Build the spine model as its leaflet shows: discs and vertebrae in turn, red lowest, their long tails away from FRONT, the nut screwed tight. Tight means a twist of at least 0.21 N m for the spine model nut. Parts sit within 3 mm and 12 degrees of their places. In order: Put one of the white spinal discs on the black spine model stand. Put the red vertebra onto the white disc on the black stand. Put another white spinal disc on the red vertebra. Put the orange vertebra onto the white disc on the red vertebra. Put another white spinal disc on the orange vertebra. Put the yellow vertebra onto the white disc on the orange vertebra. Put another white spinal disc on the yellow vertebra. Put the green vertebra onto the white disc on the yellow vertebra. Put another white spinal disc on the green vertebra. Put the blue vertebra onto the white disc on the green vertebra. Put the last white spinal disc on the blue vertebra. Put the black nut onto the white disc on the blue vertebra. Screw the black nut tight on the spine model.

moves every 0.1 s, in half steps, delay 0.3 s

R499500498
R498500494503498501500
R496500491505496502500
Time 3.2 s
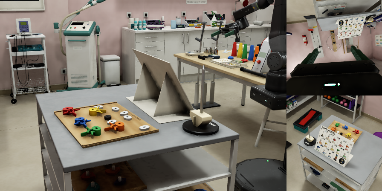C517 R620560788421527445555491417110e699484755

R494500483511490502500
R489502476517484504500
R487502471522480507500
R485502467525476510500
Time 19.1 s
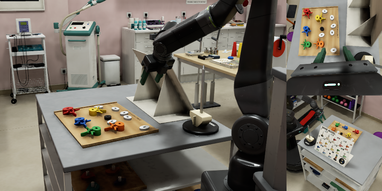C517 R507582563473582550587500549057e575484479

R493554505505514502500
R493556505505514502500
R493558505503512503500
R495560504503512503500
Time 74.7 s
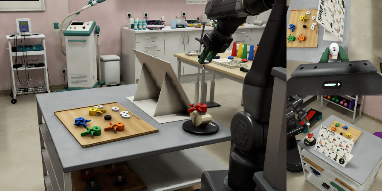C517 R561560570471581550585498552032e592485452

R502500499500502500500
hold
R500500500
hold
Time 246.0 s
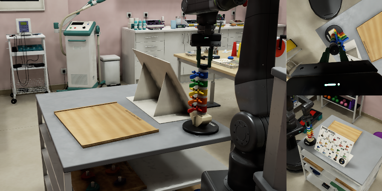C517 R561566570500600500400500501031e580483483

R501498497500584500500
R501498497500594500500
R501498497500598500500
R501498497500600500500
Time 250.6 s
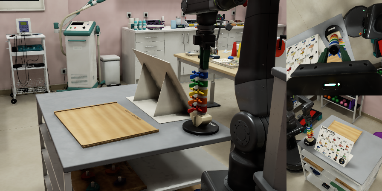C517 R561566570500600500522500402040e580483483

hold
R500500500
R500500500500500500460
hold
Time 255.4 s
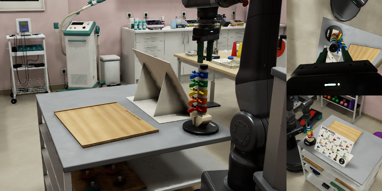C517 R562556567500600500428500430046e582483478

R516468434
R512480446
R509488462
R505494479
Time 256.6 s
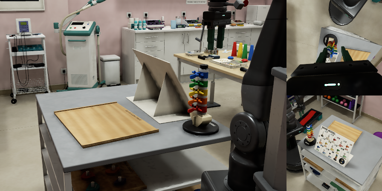C517 R566544548500600500429500430046e591484459

hold
hold
hold
hold
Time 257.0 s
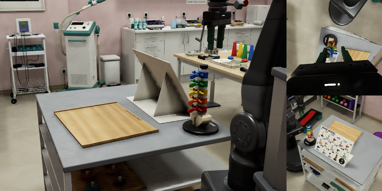C517 R566544548500600500429500430046e591484459

done
